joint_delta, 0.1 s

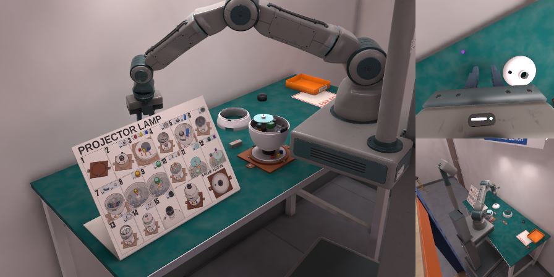R joints -35 60 -3 65 -14 49 71, 658 328 106, 22 -13 -97, -50 -87 0, 28. Torso joints 589. Base. Camera -398 1229 790, 58 -66 -48, -77 -63 -5

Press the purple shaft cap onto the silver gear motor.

R524579532387470484374500
